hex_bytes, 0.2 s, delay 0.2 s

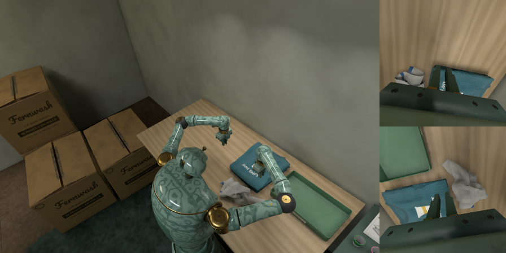R 264 1218 835, -1 100 0, -81 -1 -59, 13. L 72 1221 1128, -1 100 0, 81 1 59, 13. Base. Camera 1428, -10 67 74, 99 14 0

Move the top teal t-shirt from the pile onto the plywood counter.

7A08108EF84180D81A9DD6FA7CD8F279B8098029EE800800800
